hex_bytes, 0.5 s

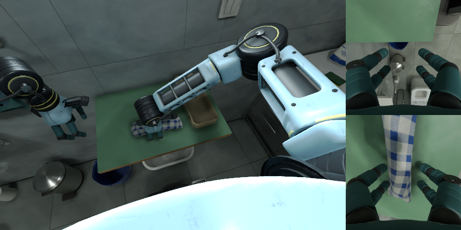R -80 563 280, -6 97 25, 21 25 -94, 55, tips 19 -36 131, 19 36 131, -19 35 131, -19 -35 131. L -318 439 220, 0 100 0, 27 0 -96, 52, tips 19 34 131, 19 -34 131, -19 -34 131, -19 34 131. Base. Camera 1461, 0 86 52, 100 0 0

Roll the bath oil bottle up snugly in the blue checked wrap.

7F580E661A7C7E480A819800800800800800800800800800800800800800800800800800800892800800800800800800800800800800800800800800800
